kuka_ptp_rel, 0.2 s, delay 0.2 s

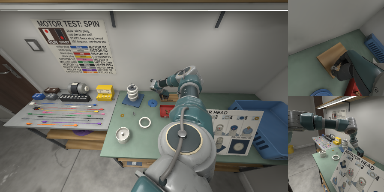R joints 68 78 -113 65 68 -67 129, 312 -692 24, 0 0 -100, -59 -81 1, 0, tips 15 36 124, 16 58 125, 7 44 71, -10 40 63, -21 39 57. Torso joints 769. Base. Head -55 45. Camera 99 -74 693, 40 -57 -71, -82 -57 0

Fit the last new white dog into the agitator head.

PTP_REL {A1 0.68, A2 0.76, A3 0.36, A4 0.72, A5 -0.43, A6 -0.79, A7 -0.39}
GRIP(0.0)
SET_middle({middle_x 0.0, middle_y 0.0, middle_z -1.8})
SET_little({little_x -0.3, little_y 1.1, little_z -1.2})
